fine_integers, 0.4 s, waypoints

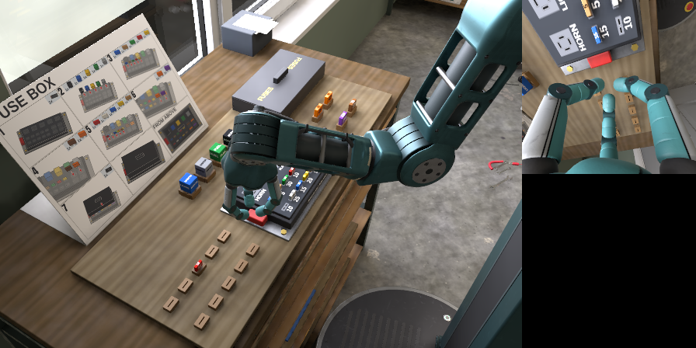R 412 110 90, -1 -1 -100, -53 85 0, 16, tips 0 -16 152, 14 8 152, -14 8 152. Base. Camera 192 638 756, 25 -66 -71, -94 -35 -1
41211,11007,9022,8676,-30113,76,1568,0,-1600,15220,1408,813,15196,-1399,808,15206,0,0,0

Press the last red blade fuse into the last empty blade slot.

46039,19828,7073,12316,-28928,-13,1719,0,-1675,15221,1489,844,15176,-1431,884,15221,-20,1,1
